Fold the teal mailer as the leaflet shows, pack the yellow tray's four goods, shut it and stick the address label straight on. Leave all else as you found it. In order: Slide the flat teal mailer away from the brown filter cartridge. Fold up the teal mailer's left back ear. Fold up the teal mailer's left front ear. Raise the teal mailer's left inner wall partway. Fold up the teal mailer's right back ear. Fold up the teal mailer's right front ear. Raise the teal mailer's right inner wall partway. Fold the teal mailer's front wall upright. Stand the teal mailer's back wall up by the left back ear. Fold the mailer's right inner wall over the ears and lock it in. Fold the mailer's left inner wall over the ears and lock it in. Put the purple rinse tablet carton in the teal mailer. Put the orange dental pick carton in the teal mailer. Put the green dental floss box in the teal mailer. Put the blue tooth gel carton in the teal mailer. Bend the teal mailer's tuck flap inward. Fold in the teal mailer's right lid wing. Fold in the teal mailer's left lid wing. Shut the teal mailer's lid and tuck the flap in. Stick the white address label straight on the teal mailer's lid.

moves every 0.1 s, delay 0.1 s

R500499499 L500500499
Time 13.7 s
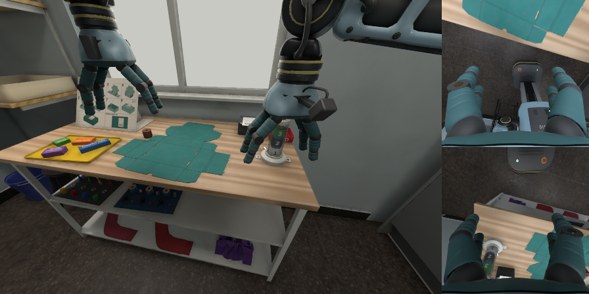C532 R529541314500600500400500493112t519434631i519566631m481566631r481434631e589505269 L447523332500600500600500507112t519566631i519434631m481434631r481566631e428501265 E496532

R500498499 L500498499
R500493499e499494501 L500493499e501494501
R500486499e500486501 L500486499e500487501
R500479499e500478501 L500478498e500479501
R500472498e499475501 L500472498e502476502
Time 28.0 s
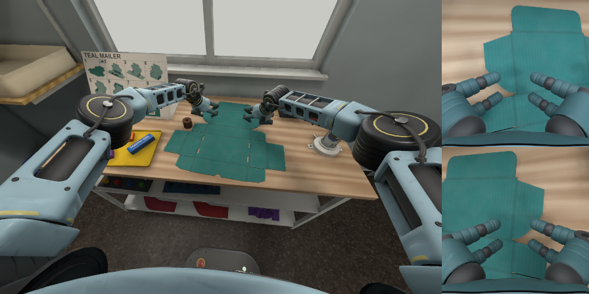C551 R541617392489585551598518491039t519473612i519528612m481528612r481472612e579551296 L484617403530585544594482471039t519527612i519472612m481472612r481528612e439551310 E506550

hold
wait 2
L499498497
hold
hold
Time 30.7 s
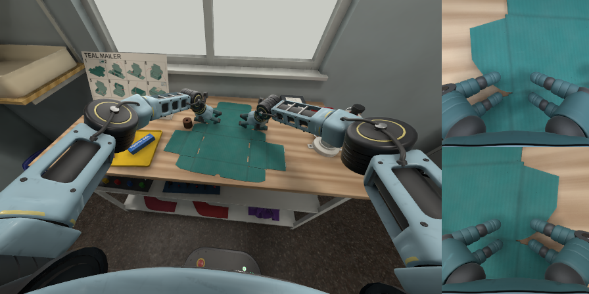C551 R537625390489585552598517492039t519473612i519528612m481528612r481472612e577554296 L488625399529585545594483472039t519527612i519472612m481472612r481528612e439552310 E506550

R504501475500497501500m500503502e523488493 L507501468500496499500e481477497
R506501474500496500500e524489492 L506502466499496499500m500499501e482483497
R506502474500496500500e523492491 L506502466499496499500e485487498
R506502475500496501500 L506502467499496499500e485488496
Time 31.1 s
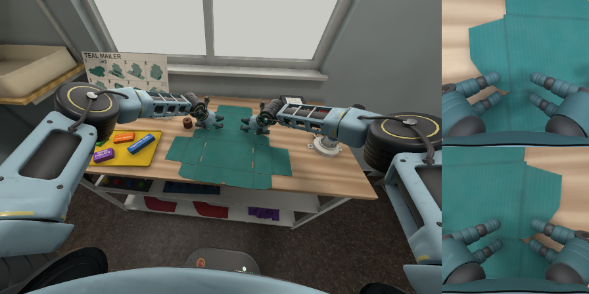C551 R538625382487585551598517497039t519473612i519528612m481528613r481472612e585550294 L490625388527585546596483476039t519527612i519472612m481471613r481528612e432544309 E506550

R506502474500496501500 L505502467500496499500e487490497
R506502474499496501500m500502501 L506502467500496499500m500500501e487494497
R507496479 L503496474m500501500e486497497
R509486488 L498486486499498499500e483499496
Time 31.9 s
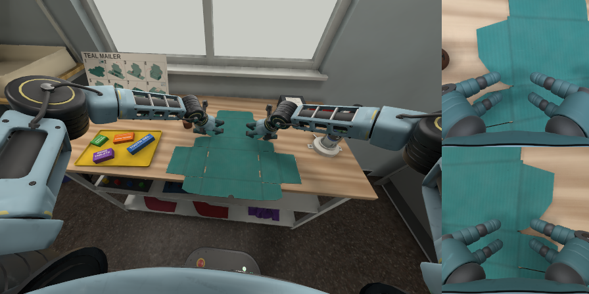C551 R540621368486589543599516499039t519473612i519528612m481529613r481472612e594543289 L487620375524588540597482483039t519527612i519472612m481472612r481528612e421541306 E506550

R480506456479502494500m500499499 L476501482481500501500
R479508454478502494500 L477503481481501502500
R479508454477502493500 L477503481480501502500
R479508454477503493500 L477503480480501502500
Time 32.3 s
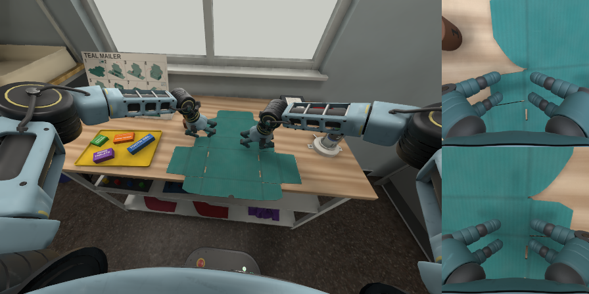C551 R534624352494598520600508494039t519473612i519528612m481528612r481472612e589542291 L479621369522596519597480486039t519527612i519472612m481473612r481528612e417543305 E506550

R482510460480503494500 L480502483482500502500
R487512470485502496500 L484503487486500501500
R492515481491501498500 L490502491490500501500
R497517490e492509504 L494503494494500501500
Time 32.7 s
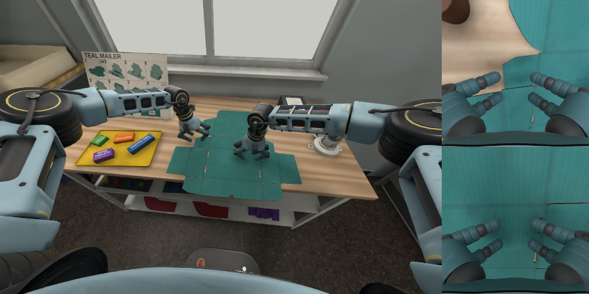C551 R529628341500600501600500490039t519473612i519528612m481528612r481472612e584544294 L473622363521598501597479490039t519527612i519472612m481473612r481528612e416545305 E506550

R499515496e493505503 L496502496496500501500
Re496505502
hold
hold
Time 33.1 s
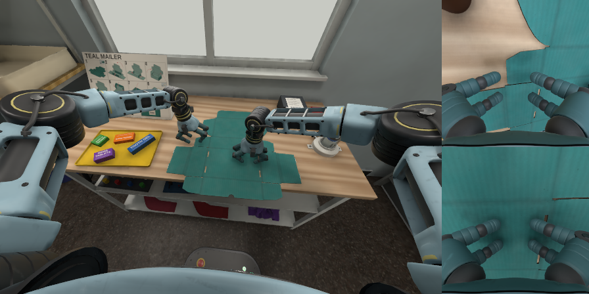C550 R529630341500600500599500490038t519473611i519527611m481527611r481473611e583545295 L472623363521598498597479491039t519527612i519472612m481473612r481528612e417546306 E506550

Rm500501501
Rt500499501
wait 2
Rr500499501 L501501501
L501501502
Rm500502501 L501501502
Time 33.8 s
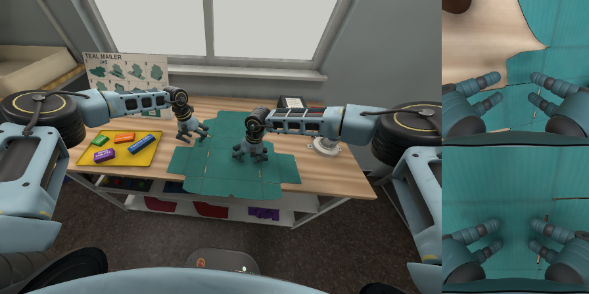C550 R529630341500600500599500490038t519473611i519527611m481527611r481473611e583545295 L472623363521598498597479491039t519527612i519472612m481473612r481528612e417546306 E506550

Ri500502502m500502502
Rt500498502r500498502
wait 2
L503511502
L505520503500499500500
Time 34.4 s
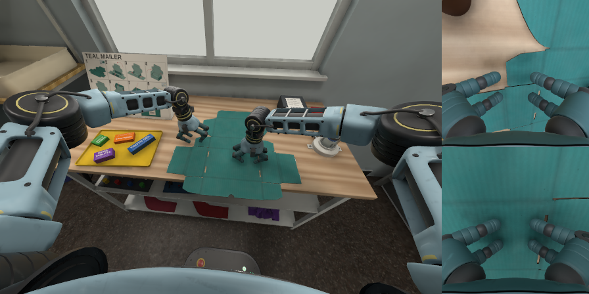C550 R529630341500600500599500490038t519473612i519527611m481527611r481473611e583545295 L472623364521598498597479491039t519527612i519472612m481473612r481528612e418547306 E506550

Rm500503503 L508519503
L510510501
Rt500497502 L510503500
L510500499
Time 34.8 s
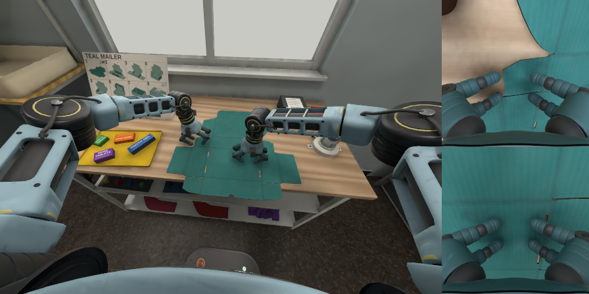C550 R529630341500600500599500490038t519473612i519527611m481527611r481473611e583545295 L474629365521598498597479491039t519527612i519472612m481473612r481528612e421550307 E506550

Rr500497502 L508498499
Ri500503503 L505494499
L504491499
Rm500503503 L505487499i500501499m500501499
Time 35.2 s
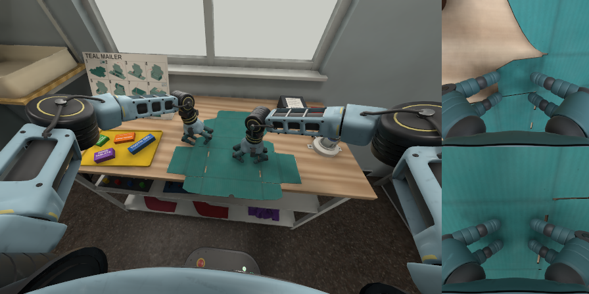C550 R529629341500600500599500490038t519473612i519527612m481527611r481473611e583545295 L476628365520598498597480491040t519527612i519471613m481471613r481528612e422549308 E506550

Rt500496502 L507484499
L510481499
L515478499i500502498m500502498
Rm500503503r500496503 L520476498
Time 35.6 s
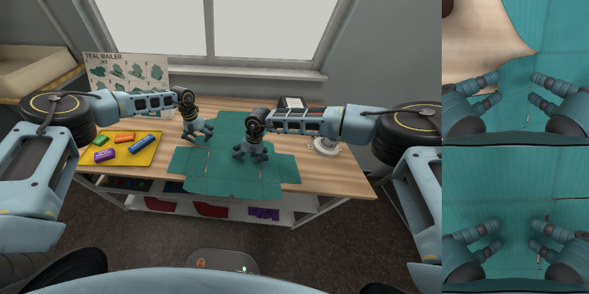C550 R529629341500600500599500490038t519473612i519527612m481527612r481473612e583545295 L478622364520598498598480492040t519527612i519471613m481471613r481528612e422546308 E506550

Rt500496502 L526478497
L530481497i500502498m500502498
Rr500496502 L534487497e521493504
L536493496
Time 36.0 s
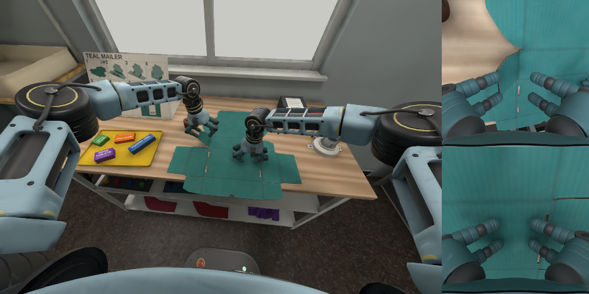C550 R529629341500600500599500490039t519472612i519528612m481527612r481473612e583545295 L485614364520598498598480491037t519527612i519474610m481474610r481528612e427543309 E506550

Rr500496502 L536499497
Rr500496502 L535505497i500498502m500498502
Rt500497501i500503502 L533511497
Rm500504503 L531516497i500497503m500497503
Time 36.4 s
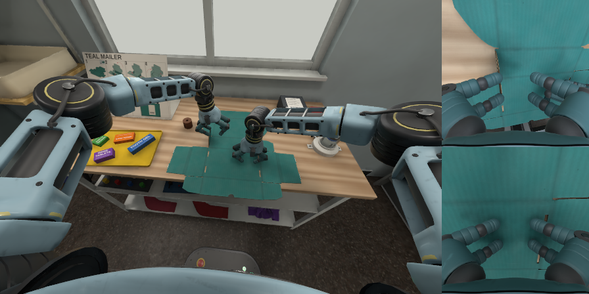C550 R529629341500600501599500490039t519472612i519527612m481527612r481473612e583545295 L497612363520598498598480491035t519527612i519476609m481476609r481528612e435543310 E506550

L527521497i500496504m500496504
L523525498i500494504m500494504
L518530498i500493504
L512528499m500494503
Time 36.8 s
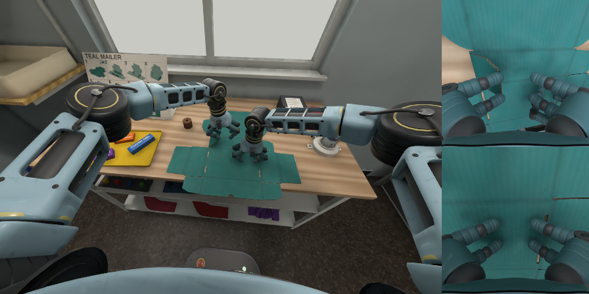C550 R529629341500600500599500490039t519472612i519527612m481527612r481473612e582545295 L506619362520598498598480491037t519527612i519474611m481474612r481528612e443548311 E506550

Rm500505502 L503504500i500496502m500499500
L493477501m500501499
Rt500498500i500503501 L479461502
L468460502i500499500
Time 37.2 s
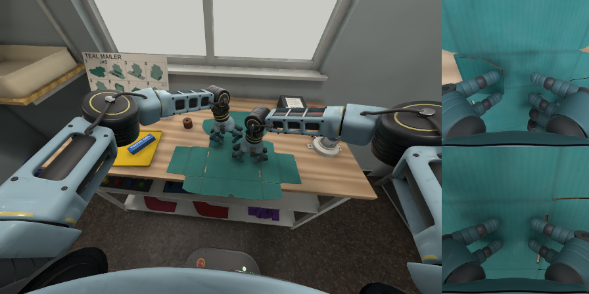C550 R529629341500600500599500490039t519472612i519527612m481527612r481473612e583545295 L506619362521598498597479491041t519527612i519470614m481472612r481528612e441546311 E506550

L459468499i500501499
L454478493i500502498e457480491
Rr500495502 L458492477i500502498e452485488
Ri500503502 L464504462e451486484
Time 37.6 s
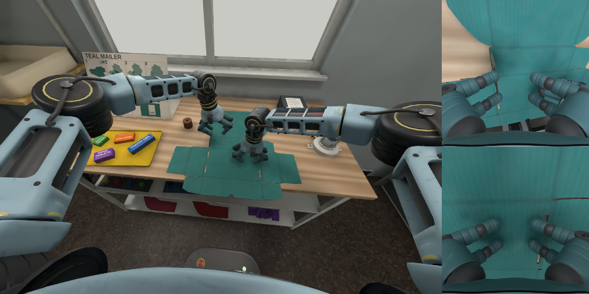C550 R529629341500600500599500490039t519472612i519527612m481527612r481473612e583545295 L493608361521598499597479491040t519527612i519471613m481472612r481528612e426539308 E506550

L470512450e452492482
L473516444e455494480
L475518442
L476518441
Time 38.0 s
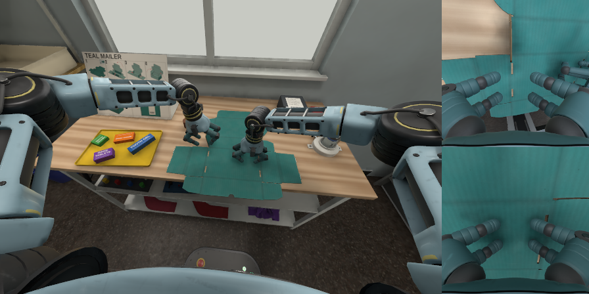C550 R529629341500600500599500490039t519472612i519528612m481527612r481473612e583545295 L482612344521598500597479491039t519527612i519472612m481472612r481528612e410536301 E506550

Rm500505503 L476518441
L476518441
L476519441
L477520443e465518472
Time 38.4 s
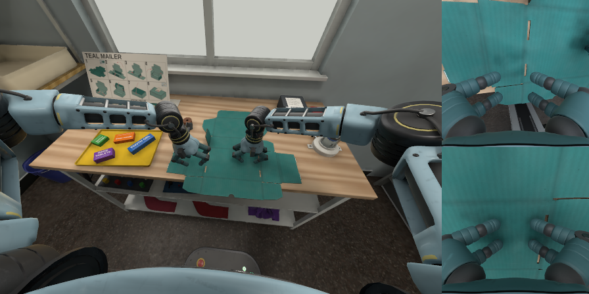C550 R529629341500600500599500490039t519472612i519528612m481527612r481473612e583545295 L474618324521598499597479491039t519527612i519472612m481472612r481528612e397537292 E506550

L481525452e472525477
L488530465e483527486
L498534479e497520500
L508533490
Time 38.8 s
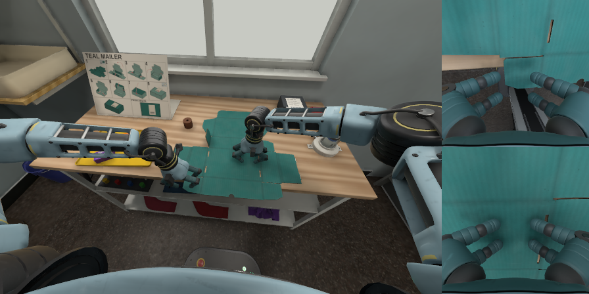C550 R529629341500600500599500490039t519472612i519528612m481527612r481473612e583545295 L468627309521598499597479491039t519527612i519472612m481472612r481528612e390545287 E506550

L517520496
L522504497
L520490497t500505505
L518477498t500508506
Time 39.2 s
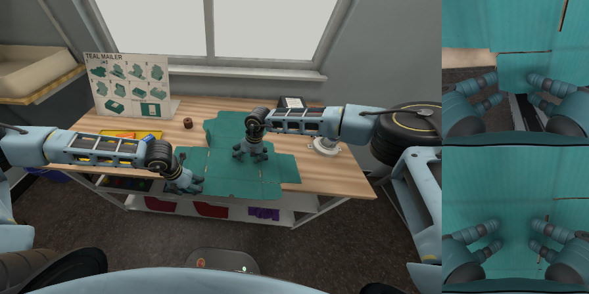C550 R530629342501600500599499490039t519473612i519528612m481528612r481473612e583545296 L472632307522598499597478492036t519522608i519470614m481472612r481527612e394547291 E506550

L519468500t500507505i500504497
L521466499t500502501
L526470498t500499499i500502498e520483514
L532477497
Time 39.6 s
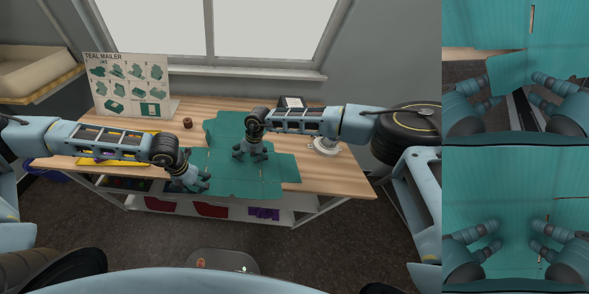C550 R529629341500600500600500490039t519472612i519528612m481528612r481472612e583545295 L479621307521598499597479492041t519529613i519472612m481472612r481527612e398542294 E506550

L537486497
L539495496
Rm500504502 L538505496
L536514496
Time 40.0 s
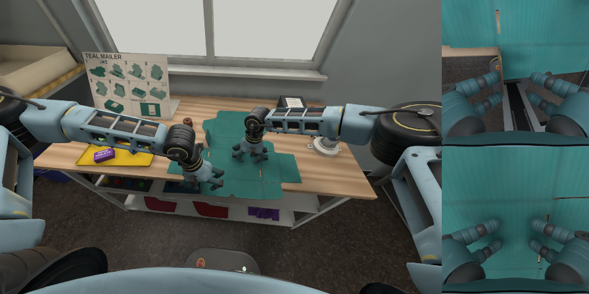C550 R529629341500600500600500490039t519472612i519528612m481528612r481472612e583545295 L491617306520598498598480491039t519528612i519473612m481472612r481527612e409540302 E506550

L531522497i500501499
L525524498
L514504499
Rt500498501 L502479501e497488497
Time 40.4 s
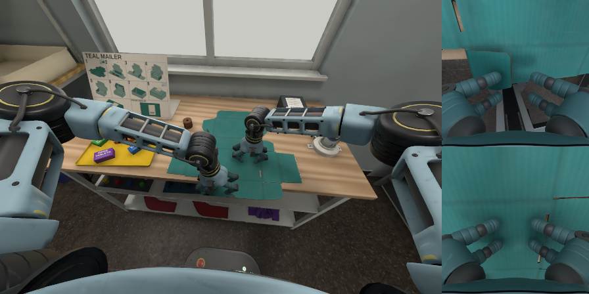C550 R529629341500600500600500490039t519472612i519528612m481528612r481472612e583545295 L501624305520598498598480491038t519528612i519474611m481472612r481527612e419543306 E506550

Ri500502501 L488463503i500500501e481479489
L478461504i500499501
L465467506
L456475509
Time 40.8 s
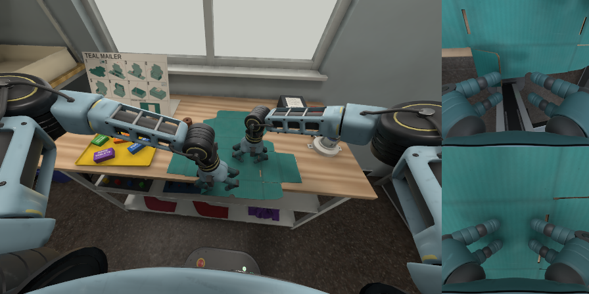C550 R529629341500600500600500490039t519472612i519528612m481528612r481472612e583545295 L497612306521598499597479491038t519528612i519473611m481472612r481527612e410536302 E506550

Rm500504502 L452488517
L454501525
L456511533
L457517538
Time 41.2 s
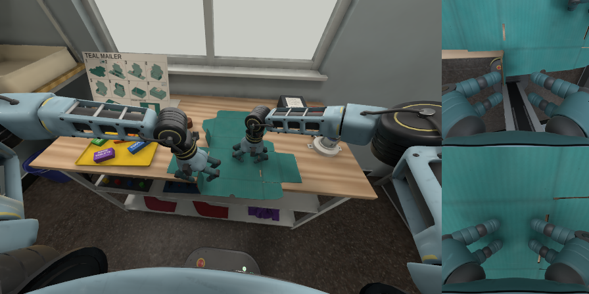C550 R529629341500600500600500490039t519472612i519528612m481528612r481472612e583545295 L481609312522598498597478491039t519528612i519473611m481472612r481527612e396539293 E506550

L458519540
L459520541e487509489
L459520541e491507492
L459520541
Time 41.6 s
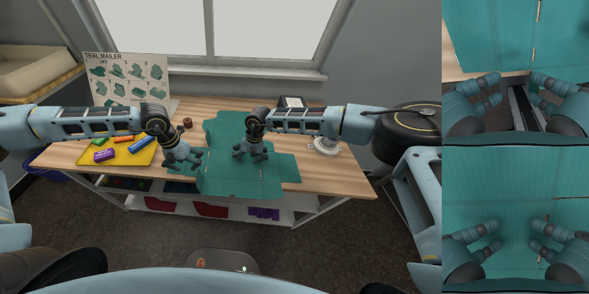C550 R529629341500600500600500490039t519472612i519528612m481528612r481472612e583545295 L466615326521598498597478491039t519528612i519473611m481472612r481527612e391543288 E506550

L459519541
L461518539
L473513527
L486507514
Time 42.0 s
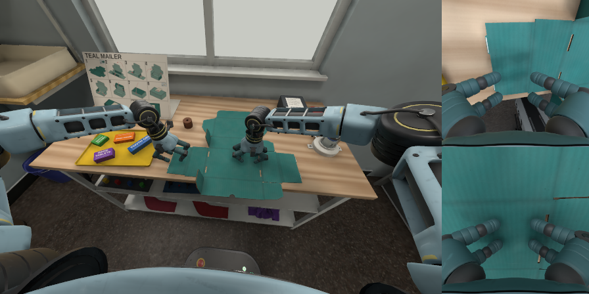C550 R529629341500600500600500490039t519472612i519528612m481528612r481472612e583545295 L453621339521598498597479491039t519528612i519473611m481472612r481527612e391546288 E506550

Rm500503502
hold
hold
Rr500496501
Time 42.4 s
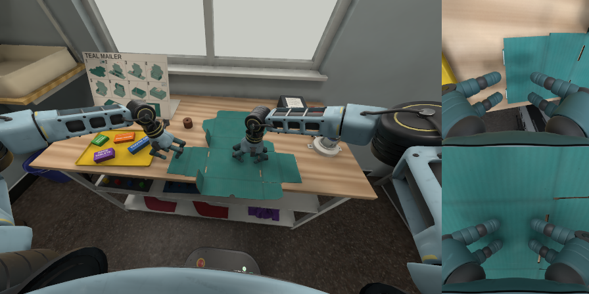C550 R529629341500600500600500490039t519472612i519528612m481528612r481472612e583545295 L450623341521598498597479491039t519528612i519473611m481472612r481527612e391546288 E506550

L501503500
L502509500
L502514500
L502516499
L503514499
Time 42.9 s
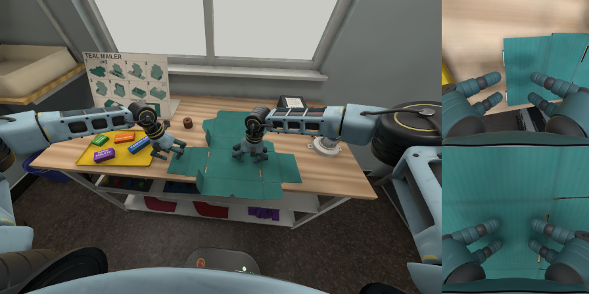C550 R529629341500600500600500490039t519472612i519528612m481528612r481472612e583545295 L451626341521598498597479491039t519528612i519473611m481472612r481527612e391548289 E506550

L506508499
L509504500
L511501499
L510499499
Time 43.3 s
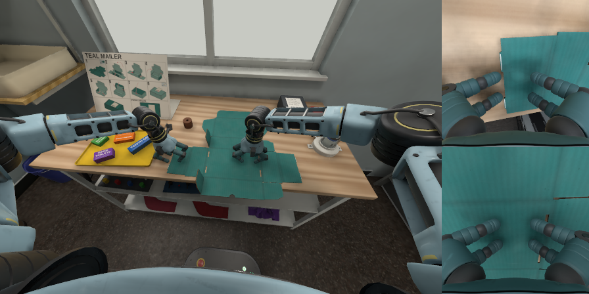C550 R529629341500600500600500490039t519472612i519528612m481528612r481472612e583545295 L453629341521598498597479491039t519528612i519473611m481473612r481527612e393548290 E506550

L507495499
L505492500
L504489500
L505486501
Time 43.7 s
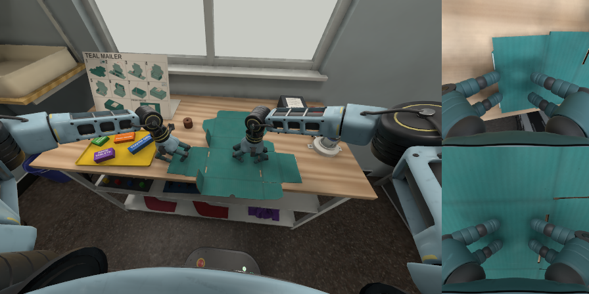C550 R529629341500600500600500490039t519472612i519528612m481528612r481472612e583545295 L454627341521598498598479492040t519528612i519472613m481472612r481527612e393548290 E506550

Rt500499500 L507482500
L510479500e503490502
L515477500i500502498
L519477499m500502499
